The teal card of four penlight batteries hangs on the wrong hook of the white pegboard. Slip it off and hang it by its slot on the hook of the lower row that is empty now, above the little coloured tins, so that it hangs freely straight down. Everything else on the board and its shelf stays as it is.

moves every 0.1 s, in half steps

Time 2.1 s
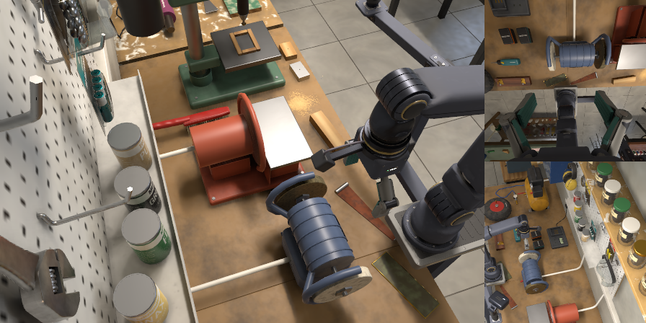C556 R545650335500600500471500596096e612619355

hold
R495496501498500503500
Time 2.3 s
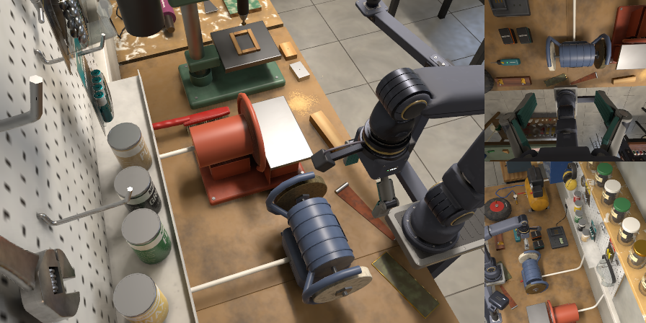C556 R545650335500600500471500596096e612619355

R486492503497500510500
R470484508494500518500
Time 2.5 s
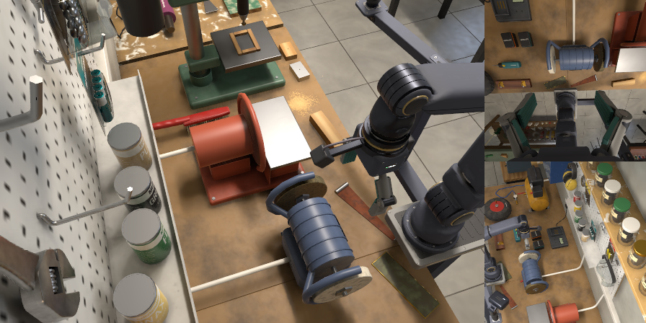C556 R543649335495600498471500596096e613619355

R456474511494500526500
R448470513489500533500
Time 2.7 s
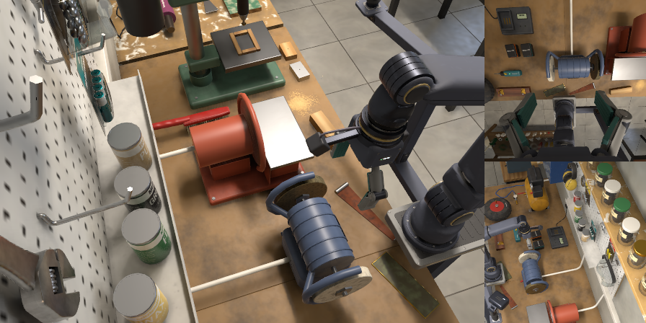C556 R538646337484599495471500596096e613619355

R445468514488500535500
R443466513490500536500
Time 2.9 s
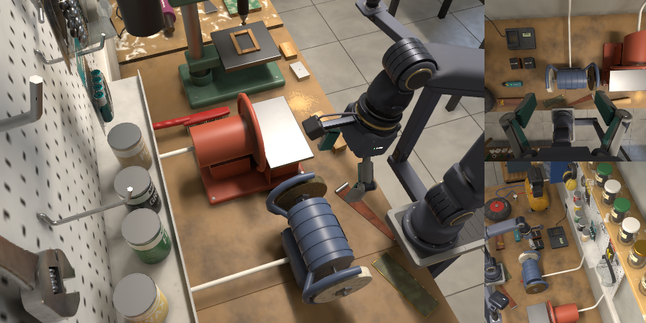C556 R532642338472595491470501596096e614620356

R445466514490500536500
R445466514489500538500
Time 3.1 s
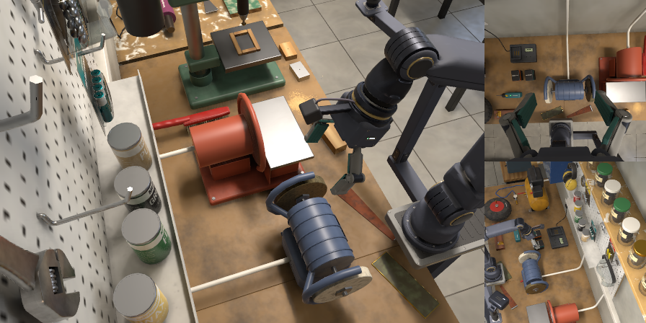C556 R527640339462592488470500596096e615620356

R445466514489500538500
R445466514488500535500
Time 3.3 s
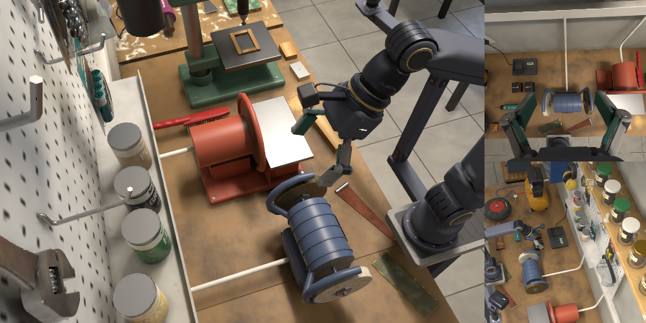C556 R519635341447583484470500596096e616620357

R443466513488500535500
R443466513489500538500
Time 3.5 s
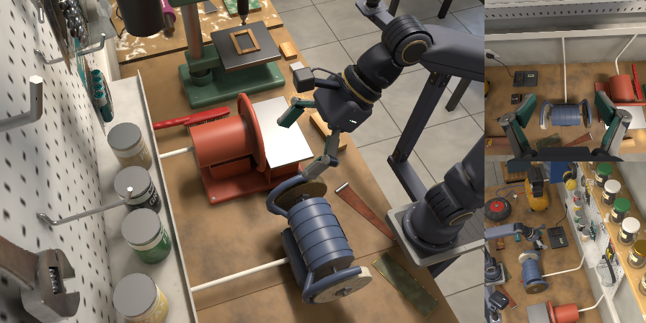C556 R513631343437575480470500595096e616620357

R445466514489500538500
R445466514487502537500
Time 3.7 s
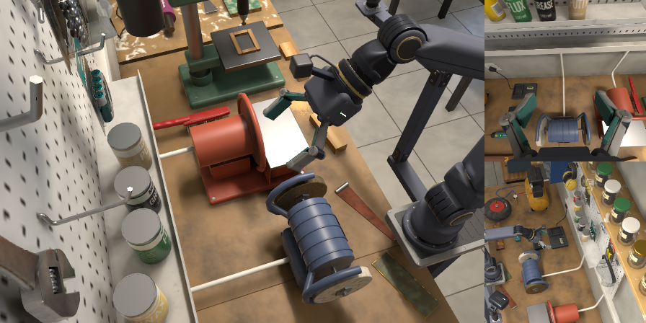C556 R509628344429567478470500595096e617620358

R446466512488502535500
R446466512490500536500
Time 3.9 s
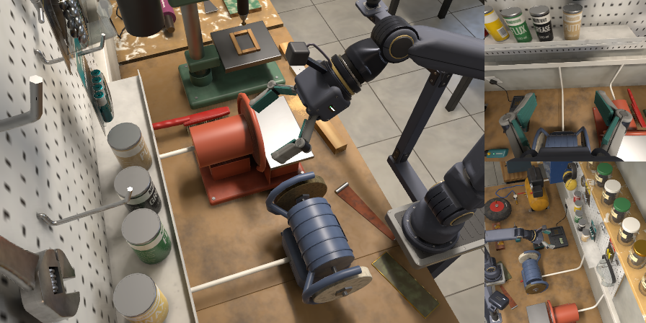C556 R501623346419554475471500596096e617620358

R446466512489498538500
R446466512487500537500
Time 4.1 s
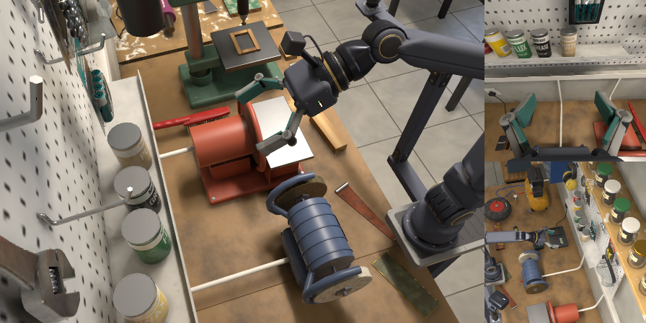C556 R495620347413541473470500595096e616620359

R445464514487500537500
R445466514490500536500
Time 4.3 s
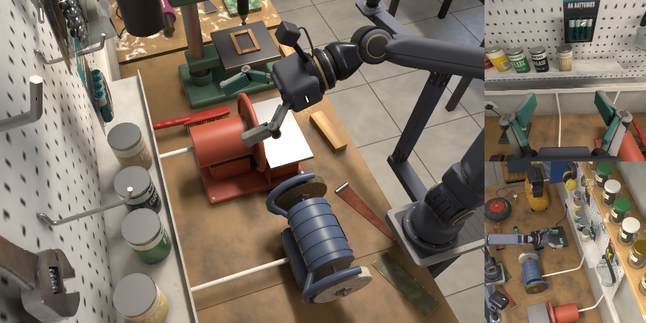C556 R491616349409531472470500595096e614620359

R446466512490500536500
R448466513488500535500
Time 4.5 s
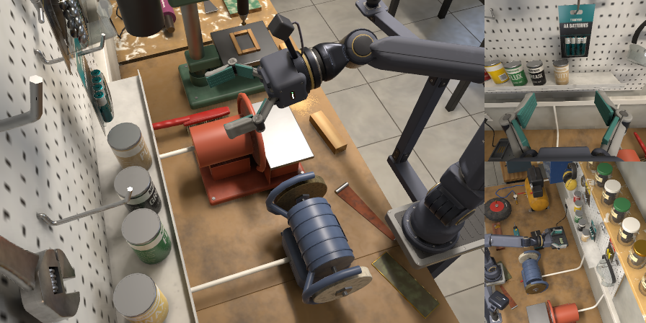C556 R483612350406514470470500595096e611620360

R448468513488500535500
R451470512489500533500
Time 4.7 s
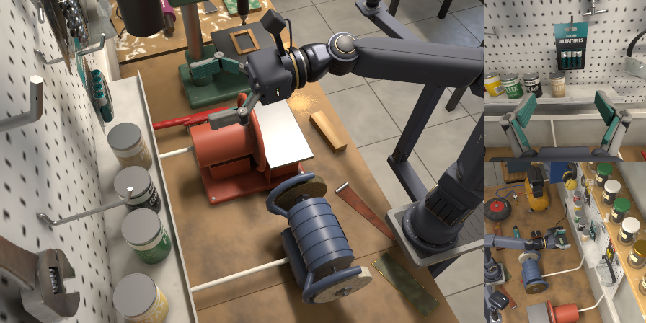C556 R479609352405505470470500595096e606619359

R451470512489502533500
R458470512490502532500
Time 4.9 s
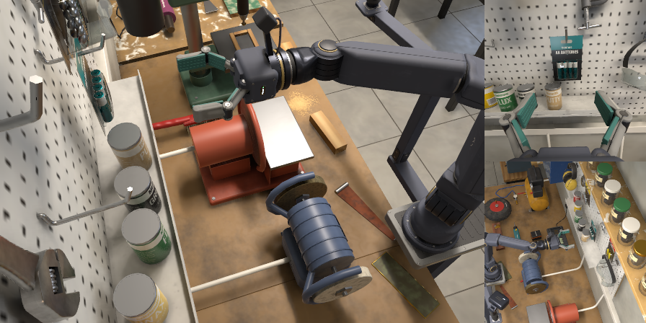C556 R474606353405492470470500595096e600619355

R469476509493500524500
R481484505495500516500
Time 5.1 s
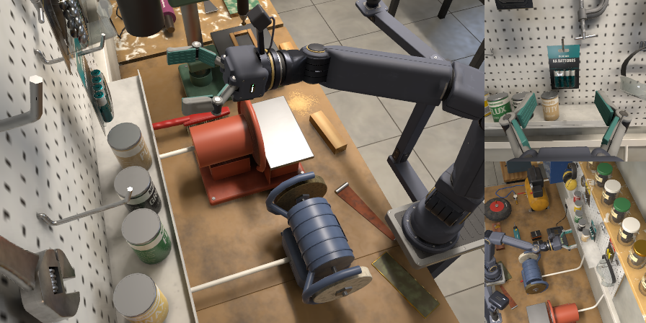C556 R470603355406482471470500596096e595620351

hold
R498498499
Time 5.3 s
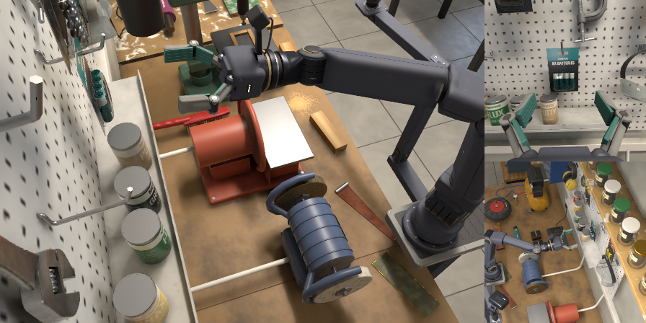C556 R469602355406480471471500596096e594620350

hold
hold
R487502495499500502483
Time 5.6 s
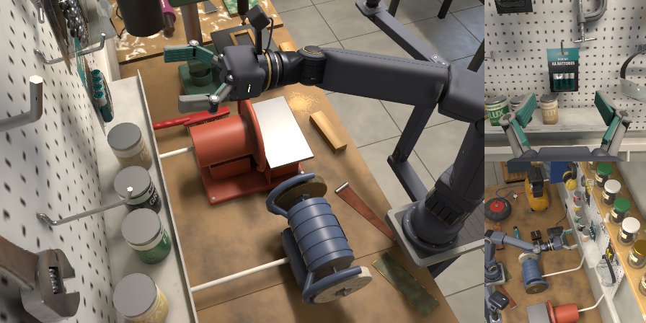C556 R469602355407479471471500596096e594620350

R474502489499500506500e466508468
R457500482496500514500
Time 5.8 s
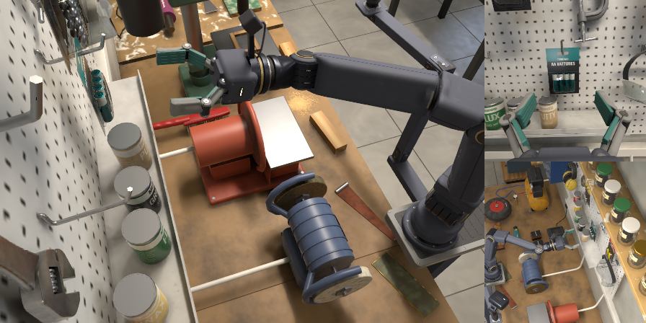C556 R465602353407476471470500596096e590621347

R445500474494500522500
R440500480492502525500
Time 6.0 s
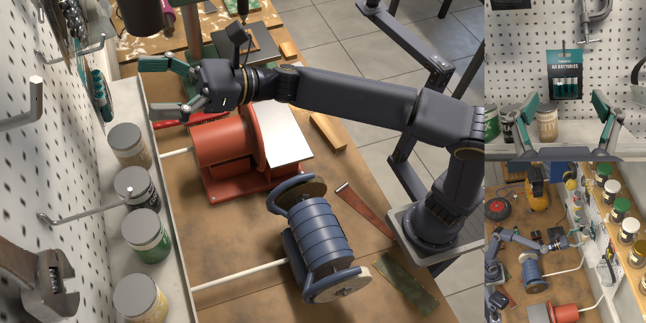C556 R460602351409470472470500596088e582623341

R443500482493500524500
R453502486495500516500
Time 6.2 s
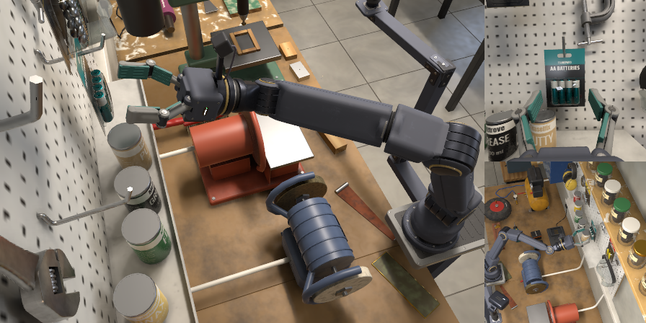C556 R454602349412461472470499596079e574627337

R463502487496500507500
R475500492
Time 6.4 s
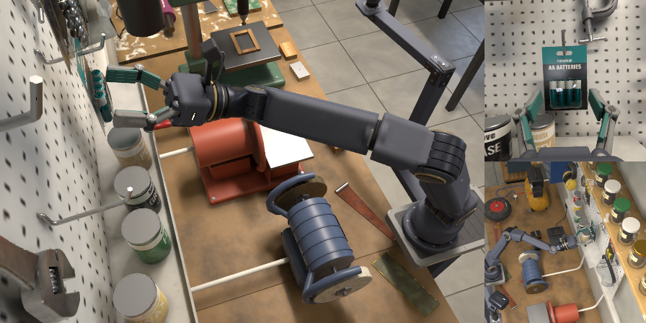C556 R450602347413458473470500595079e569630336

R481500496
R489502498
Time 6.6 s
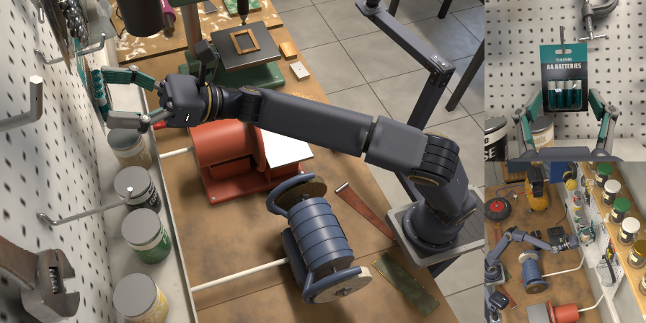C556 R447602347413458473470500595079e567631335

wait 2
R500500500500500500460
R500500500500500500460
